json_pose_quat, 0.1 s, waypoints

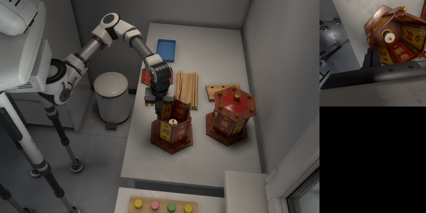R 654 -73 171, 0 -1 -100, 99 -11 0, 3. Base. Camera 564 -792 1102, 8 62 -78, 100 -9 3
{"arm": {"position": [0.654, -0.073, 0.171], "rotation": [0.004, 0.746, 0.666, -0.002], "gripper": 0.003}, "base": [0.000, 0.000, 0.000]}

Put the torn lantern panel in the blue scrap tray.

{"arm": {"position": [0.654, -0.073, 0.200], "rotation": [0.001, 0.749, 0.663, -0.002], "gripper": 0.000}}
